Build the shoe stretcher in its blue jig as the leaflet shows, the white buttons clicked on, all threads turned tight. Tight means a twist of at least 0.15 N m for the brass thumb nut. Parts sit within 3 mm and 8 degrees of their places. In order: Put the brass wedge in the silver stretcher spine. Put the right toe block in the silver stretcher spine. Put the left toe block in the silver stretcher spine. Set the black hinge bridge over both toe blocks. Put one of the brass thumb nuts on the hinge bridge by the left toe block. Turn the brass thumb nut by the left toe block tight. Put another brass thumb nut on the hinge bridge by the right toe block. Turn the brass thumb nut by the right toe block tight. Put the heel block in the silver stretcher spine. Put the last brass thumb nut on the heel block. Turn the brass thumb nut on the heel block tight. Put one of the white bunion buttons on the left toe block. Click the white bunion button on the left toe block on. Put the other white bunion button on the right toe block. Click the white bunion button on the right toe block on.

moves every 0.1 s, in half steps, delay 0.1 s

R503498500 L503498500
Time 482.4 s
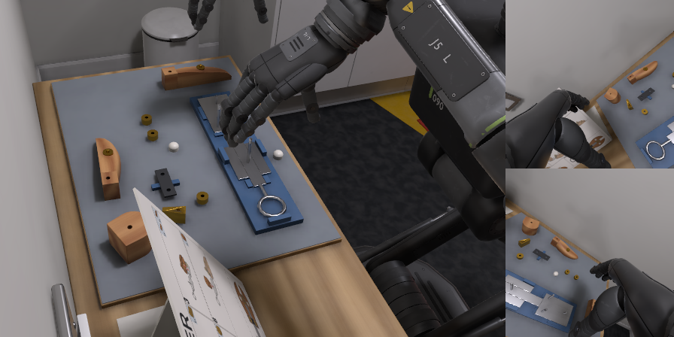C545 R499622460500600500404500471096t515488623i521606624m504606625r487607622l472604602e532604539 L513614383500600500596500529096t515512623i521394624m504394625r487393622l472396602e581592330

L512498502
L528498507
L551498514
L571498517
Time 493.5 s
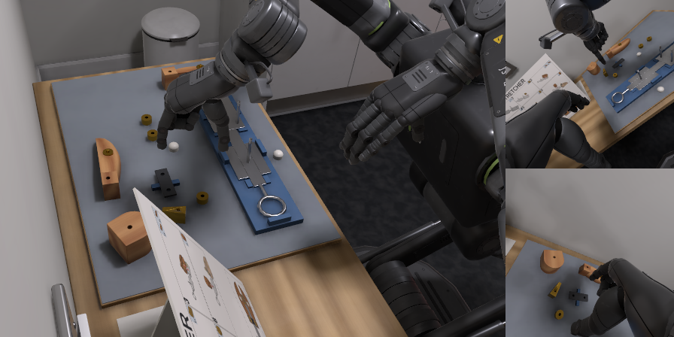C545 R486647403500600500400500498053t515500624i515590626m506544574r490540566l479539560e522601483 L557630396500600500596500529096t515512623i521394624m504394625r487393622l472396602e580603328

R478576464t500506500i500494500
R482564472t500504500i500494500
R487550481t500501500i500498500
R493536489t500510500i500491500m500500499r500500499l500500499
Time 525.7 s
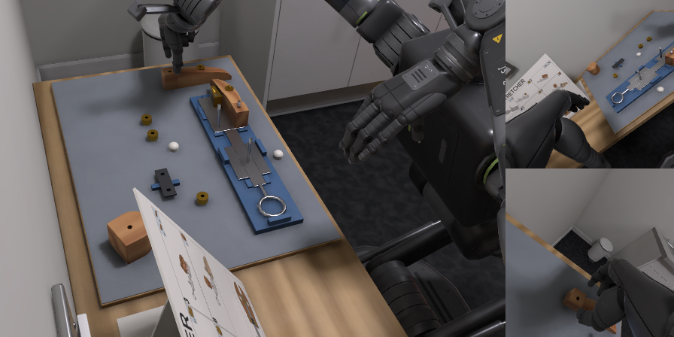C545 R471664487500600500462500593027t515518624i515576625m507543574r490540566l479539559e526610528 L557630396500600500596500529096t515512623i521394624m504394625r487393622l472396602e580603328

R503526500
R503522500
R503518500
hold
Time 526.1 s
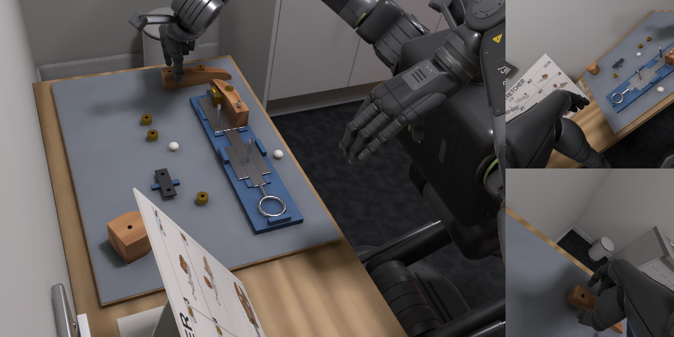C545 R471669487500600500462500593027t515518624i515576625m507543574r490540566l479539559e525612529 L557630396500600500596500529096t515512623i521394624m504394625r487393622l472396602e580603328

hold
hold
Rt500504500i500498500
Rt500506500i500495500
hold
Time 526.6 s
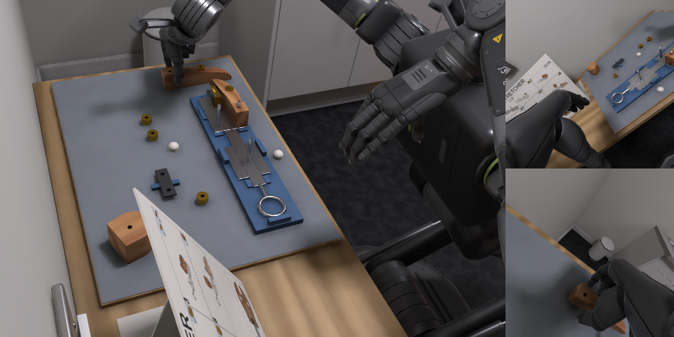C545 R472670487500600500462500593026t515519624i515576625m507543574r490540566l479539559e524613529 L557630396500600500596500529096t515512623i521394624m504394625r487393622l472396602e580603328

Rt500505500i500495500
Rt500504500i500495500
Rt500504500
Rt500504500i500495500
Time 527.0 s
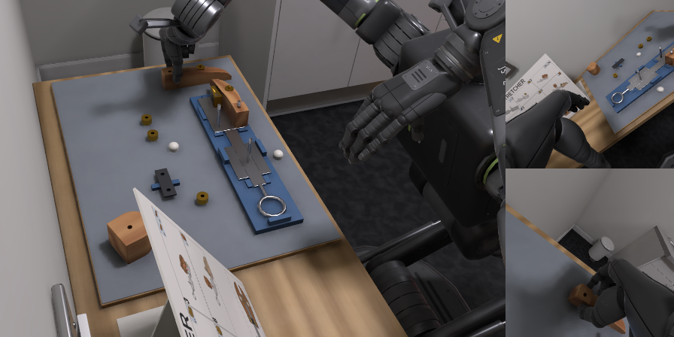C545 R472670487500600500462500593016t515526624i515569625m507543574r490540566l479539559e524613529 L557630396500600500596500529096t515512623i521394624m504394625r487393622l472396602e580603328

Rt500504500i500495500
Rt500501500i500499500
Rt501513496i502488496m500500499r500500499l500500499
Rt503525491i504476491m500500497r500500497l501500497
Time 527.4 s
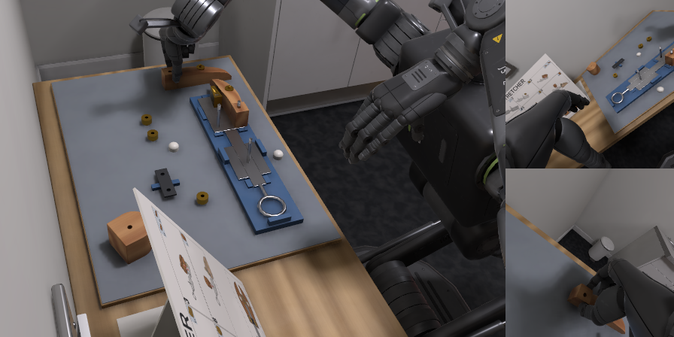C545 R472670487500600500462500593012t515528625i515567626m507543574r490540566l479539559e524613529 L557630396500600500596500529096t515512623i521394624m504394625r487393622l472396602e580603328

Rt503533486i505469486
R503496500m500500497r500500497l501501497
R503480500i505468486m500500497r500500497
R504464495500496500500m500500497r500500497l500500498e507482495
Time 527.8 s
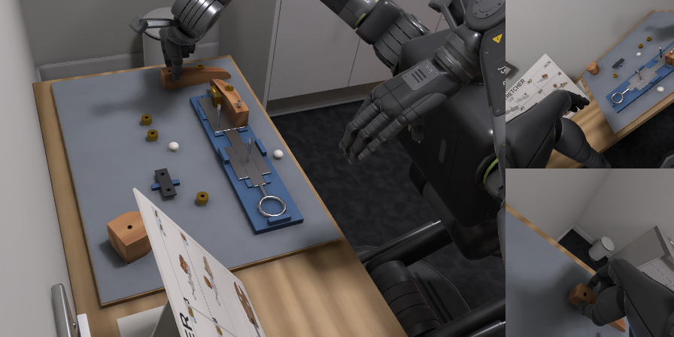C545 R472670487500600500462500593009t515531624i516565625m507543570r490540562l479540556e524613529 L557630396500600500596500529096t515512623i521394624m504394625r487393622l472396602e580603328

R510454485498482499500t504531487m500500497r500500497l500500498e513476500
R520454472501466498500
R527458460503450497500m500500497r500501497l500501498
R532464451504440495500
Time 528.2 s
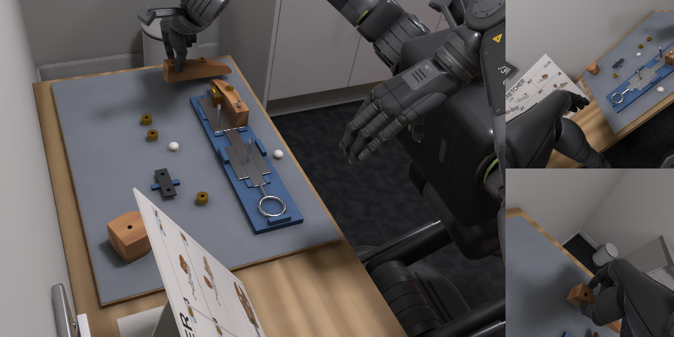C545 R474662484501600500449500586009t515530624i515565625m507543567r490540559l479540553e526609529 L557630396500600500596500529096t515512623i521394624m504394625r487393622l472396602e581603328

R535470448504434495500m500500497l500501498
R537472445504432495500m500501498r499501499
R537472445505432497500e514488509
R536472447504432498500e515488510
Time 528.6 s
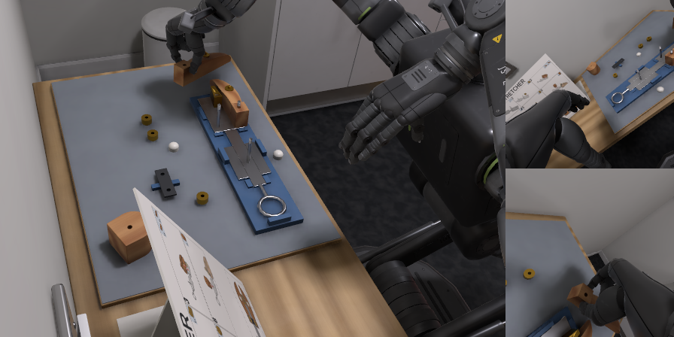C545 R480657474503600504418500557009t515530624i515565625m507544563r490542557l478541551e529607531 L557630396500600500596500529096t515512623i521394624m504394625r487393622l472396602e581603328

R536472447504432498500m500501499r500501499l500501500e514490509
R536472447504432498500e510496510
R537472445506432499500e506498508
R536474447506432499500e505500507
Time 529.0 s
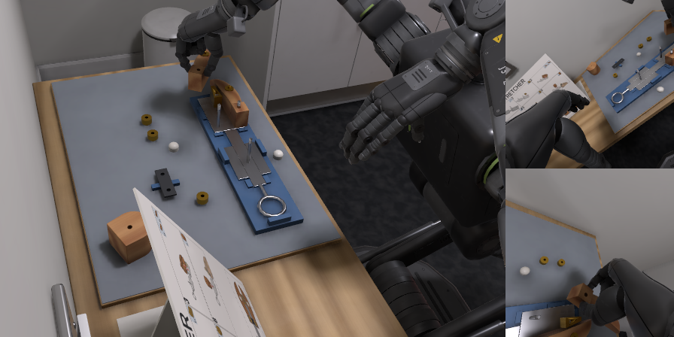C545 R487652465501600509401500516010t515530624i515565625m507545563r490542556l478542551e531605533 L557630396500600500596500529096t515512623i521394624m504394625r487393622l472396602e581603328

R535476451504438501500e505500504
R531478456503444500500
R528482463503452500500
R523488469503460500500
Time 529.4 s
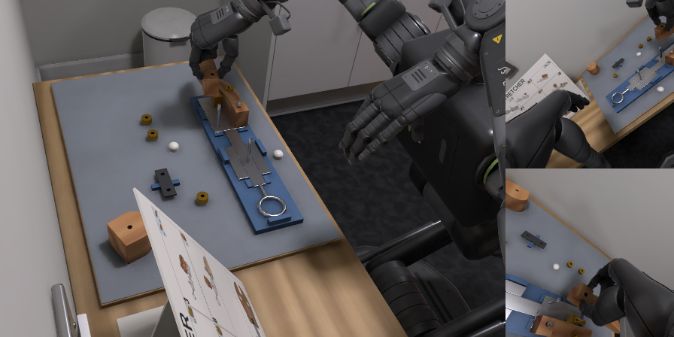C545 R492648456497599512403500477010t515530624i515565625m507545562r490542556l478542551e532605534 L557630396500600500596500529096t515512623i521394624m504394625r487393622l472396602e580603328

R518498478502472501500
R511506486502482501500
hold
R504502498
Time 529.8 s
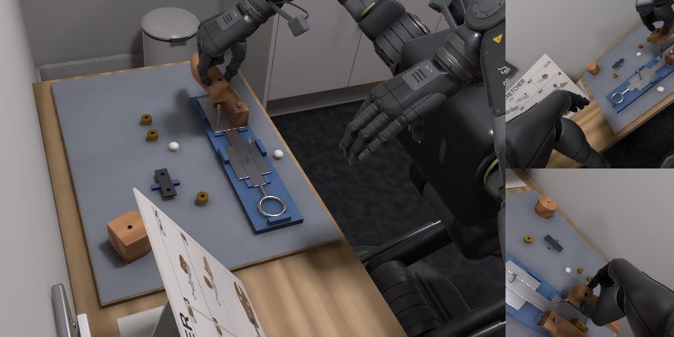C545 R495648452495599513408500460010t515530624i515565625m507545562r490542556l478542551e532606534 L557630396500600500596500529096t515512623i521394624m504394625r487393622l472396602e580603328

R503498500
hold
hold
R503500500497500500500
R503502500497498500500
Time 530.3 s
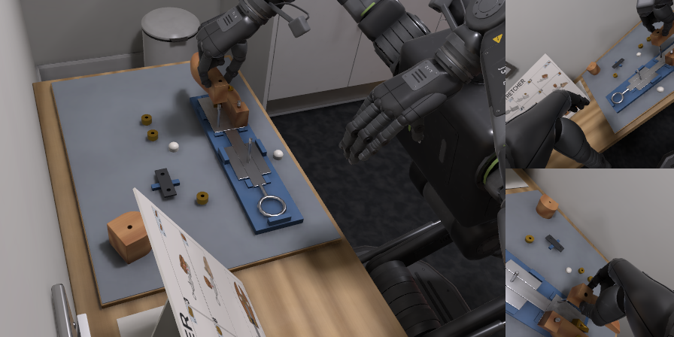C545 R495649452495599512408500460010t515530624i515565625m507545562r490542556l478542551e532607534 L557630396500600500596500529096t515512623i521394624m504394625r487393622l472396602e580603328

R504506501497498500500
R503508503497498500500
R503510503
R502508501
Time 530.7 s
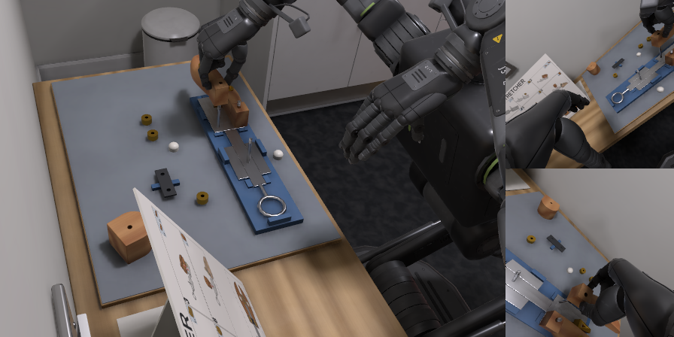C545 R496650452494599510409499459010t515530624i515565625m507545562r490542556l478542551e532608536 L557630396500600500596500529096t515512623i521394624m504394625r487393622l472396602e580603328

R503506500
hold
hold
hold
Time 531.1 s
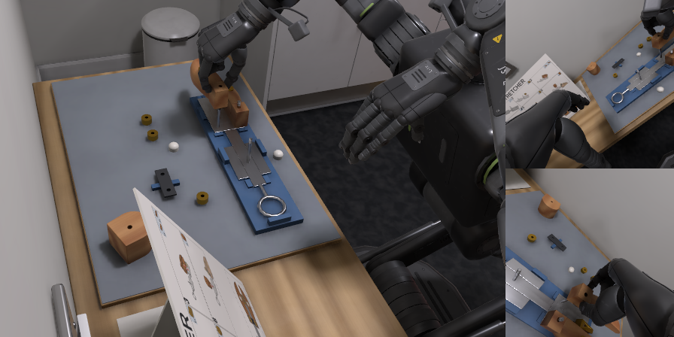C545 R495652452495599510409499459010t515530624i515565625m507545562r490542556l478542551e531609536 L557630396500600500596500529096t515512623i521394624m504394625r487393622l472396602e580603328

hold
R501496498502498501500
R501498498
R501502498
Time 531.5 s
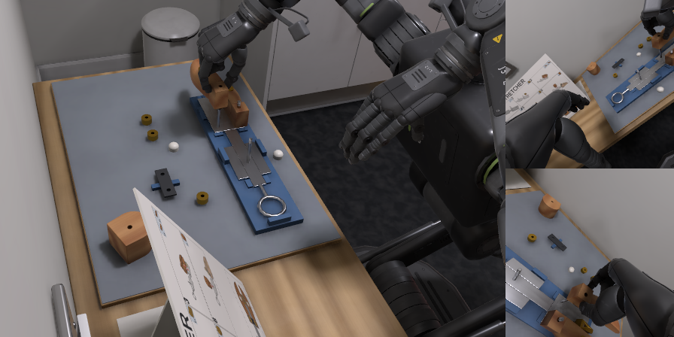C545 R495652452494599510409499458010t515530624i515565625m507545562r490542556l478542551e531609536 L557630396500600500596500529096t515512623i521394624m504394625r487393622l472396602e580603328

R503506500
R503510500
R503510500
R503512500
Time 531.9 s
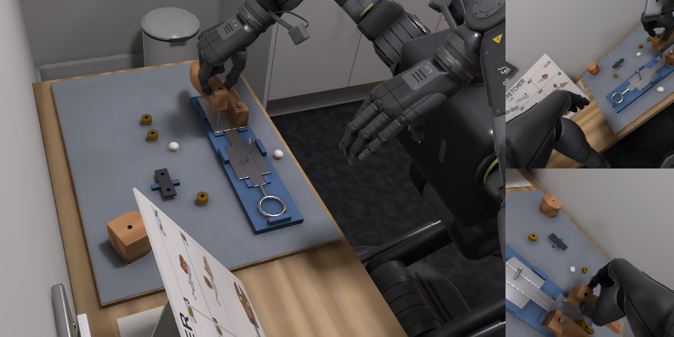C545 R495653452494599510409499458010t515530624i515565625m507545562r490542556l478542551e531609536 L557630396500600500596500529096t515512623i521394624m504394625r487393622l472396602e580603328

R502510501
R502510501e502500504
R502510501
R503514500
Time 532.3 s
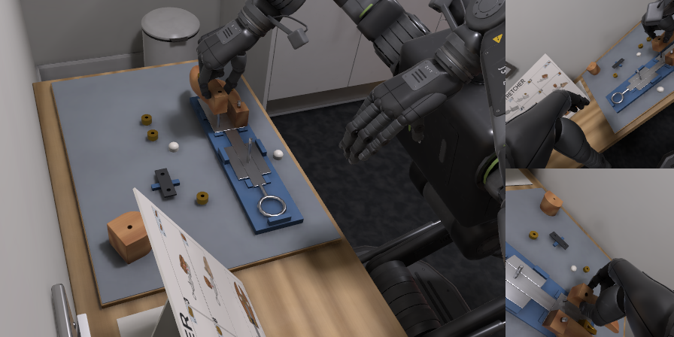C545 R495655452494599510409499458010t515530624i515565625m507545562r490542556l478542551e531610537 L557630396500600500596500529096t515512623i521394624m504394625r487393622l472396602e580603328

R501496498
hold
hold
R503498500
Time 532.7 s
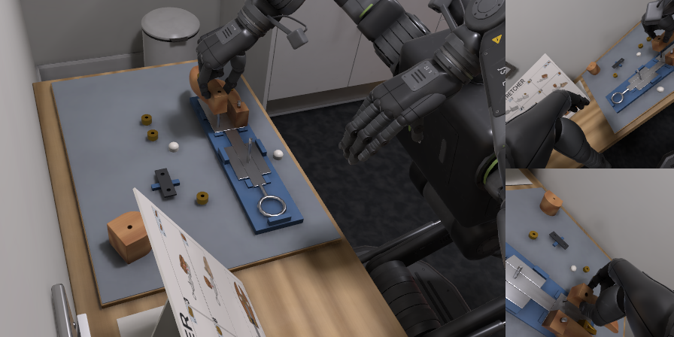C545 R495655452494599510409499458010t515530624i515565625m507545562r490542556l478542551e531610536 L556630396500600500596500529096t515512623i521394624m504394625r487393622l472396602e580604328

hold
hold
R506496499502502504500
R507492498505502507500
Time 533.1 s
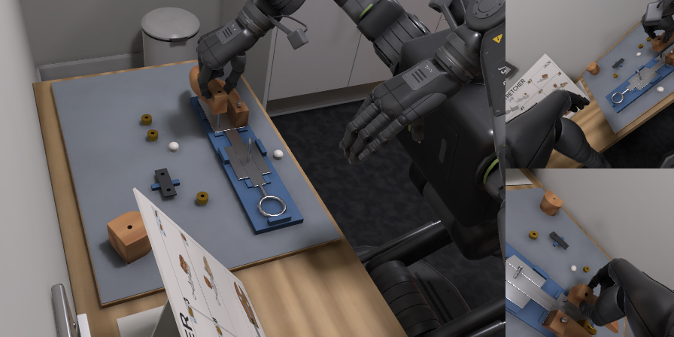C545 R495655452494599510409499458010t515530624i515565625m507545562r490542556l478542551e531610536 L557630396500600500596500529096t515512623i521394624m504394625r487393622l472396602e580603328

R507492498505502507500
hold
hold
hold
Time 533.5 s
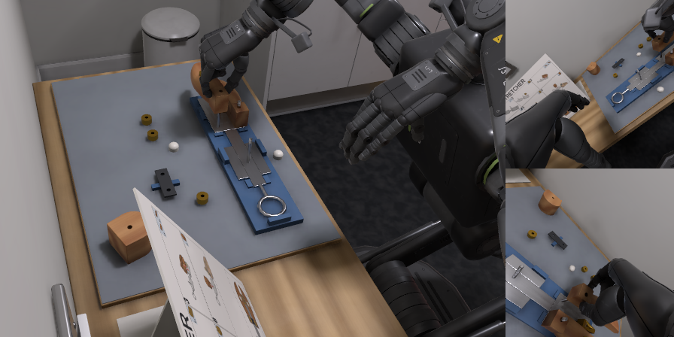C545 R496654452491599513409497459010t515530624i515565625m507545562r490542556l478542551e531609535 L557630396500600500596500529096t515512623i521394624m504394625r487393622l472396602e580603328

hold
R500498500500498500500
R500500500
R500504500
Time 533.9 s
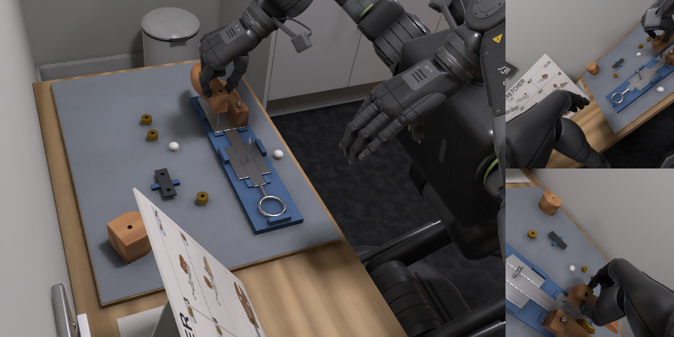C545 R496654452491599513409497458010t515530624i515565625m507545562r490542556l478542551e531609535 L557630396500600500596500529096t515512623i521394624m504394625r487393622l472396602e580603328

R502508501
R502512501
R503514500
R503498500
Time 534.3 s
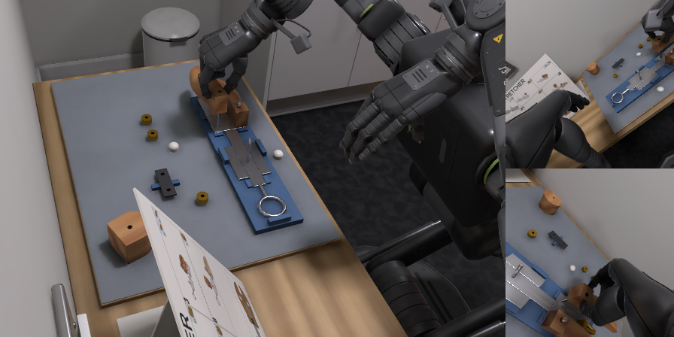C545 R495655452490599512409496458010t514530624i515565625m507545562r490542556l478542551e531609536 L557630396500600500596500529096t515512623i521394624m504394625r487393622l472396602e580603328

R503496500
hold
hold
hold
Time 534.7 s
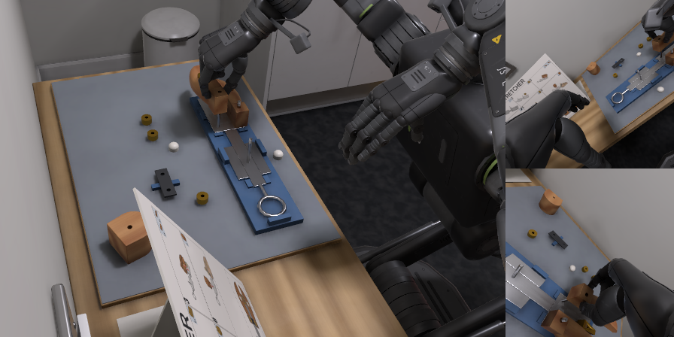C545 R495655452491599513409497458010t515530624i515565625m507545562r490542556l478542551e531609536 L556630396500600500596500529096t515512623i521394624m504394625r487393622l472396602e580604328

hold
hold
R502502501
hold
R503504500
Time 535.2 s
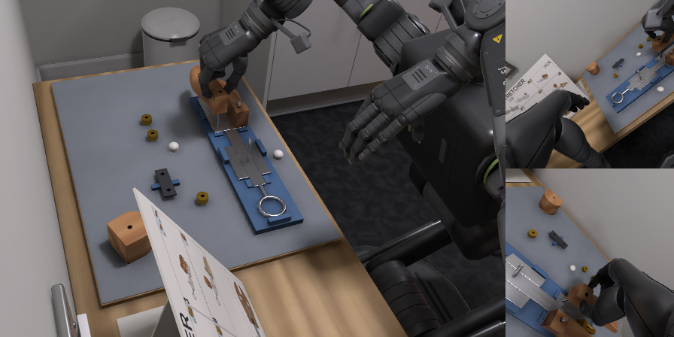C545 R496655452491599512409497458010t515530624i515565625m507545562r490542556l478542551e531609536 L557630396500600500596500529096t515512623i521394624m504394625r487393622l472396602e580603328

hold
hold
R503504500
R500502500
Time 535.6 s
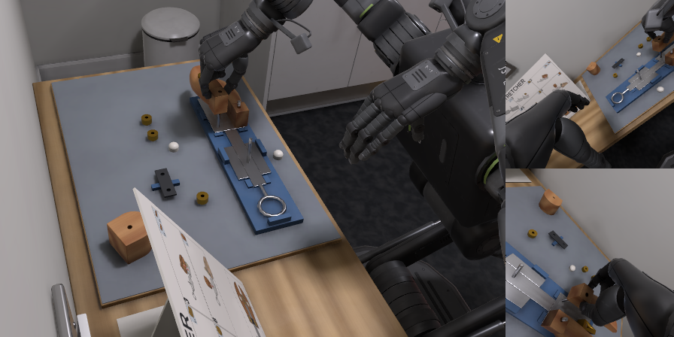C545 R496655452491599512409497458010t515530624i515565625m507545562r490542556l478542551e531609536 L557630396500600500596500529096t515512623i521394624m504394625r487393622l472396602e580603328

R502502501
hold
R504498501
R504498501
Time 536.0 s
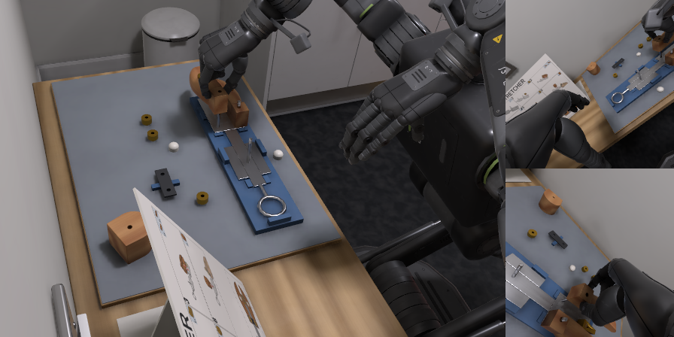C545 R495655452491599512409497458010t515530624i515565625m507545562r490542556l478542551e531610536 L557630396500600500596500529096t515512623i521394624m504394625r487393622l472396602e580603328

hold
R504496498
R505498497
R503500497
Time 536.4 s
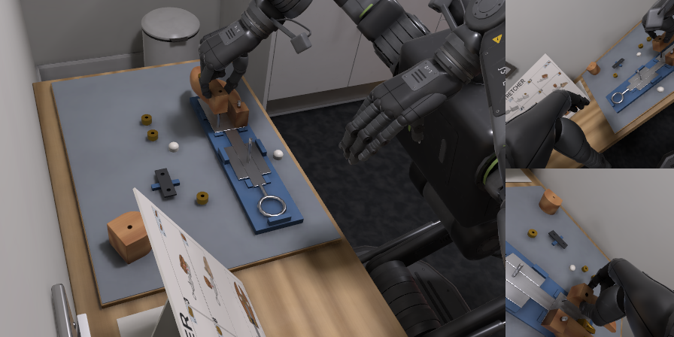C545 R496655452491599512409497458010t515530624i515565625m507545562r490542556l478542551e531610536 L557630396500600500596500529096t515512623i521394624m504394625r487393622l472396602e580603328

R501504498
hold
R503504500
hold
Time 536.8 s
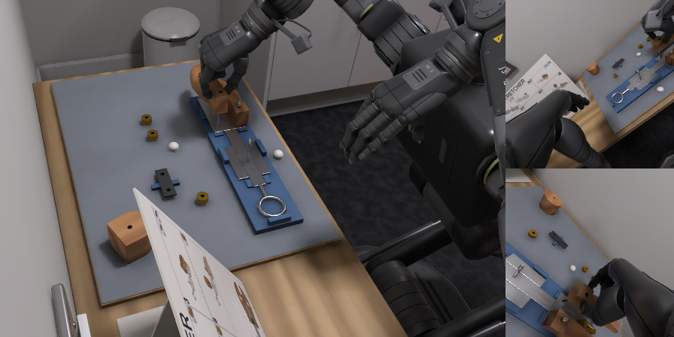C545 R496655452491599512409497458010t515530624i515565625m507545562r490542556l478542551e531609536 L557630396500600500596500529096t515512623i521394624m504394625r487393622l472396602e580603328

R500502500
R498500499
hold
R497498500
hold
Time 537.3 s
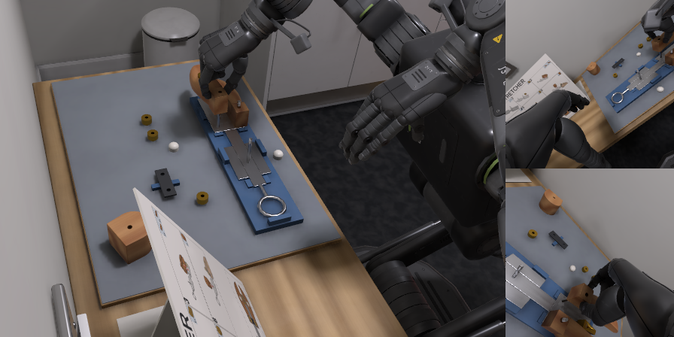C545 R495655452491599512409497458010t515530624i515565625m507545562r490542556l478542551e530609535 L557630396500600500596500529096t515512623i521394624m504394625r487393622l472396602e580604328

hold
R502496504
hold
R502500501
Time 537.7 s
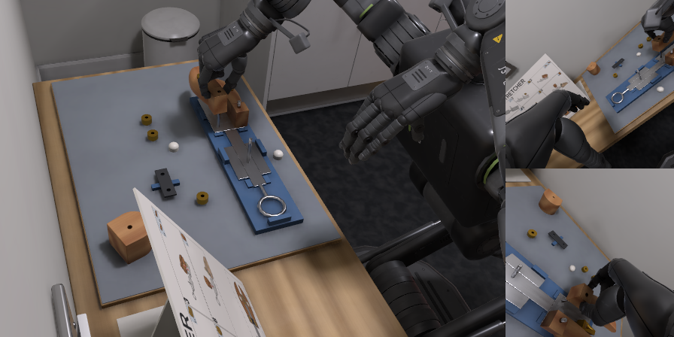C545 R495655452491599513409497458010t515530624i515565625m507545562r490542556l478542551e530610536 L557630396500600500596500529096t515512623i521394624m504394625r487393622l472396602e580603328

R501502498
R501506498
R503506500
R501506498
